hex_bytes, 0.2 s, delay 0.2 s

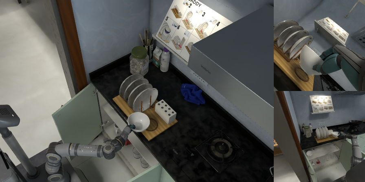R -25 1401 870, 43 68 59, 45 -73 51, 3, tips 13 31 104, 17 47 105, 4 47 104. Base. Camera 2323, 0 77 64, 100 0 0

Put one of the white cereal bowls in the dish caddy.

80B8A590A84E7A2810FFF800800800800800800800800800800800800
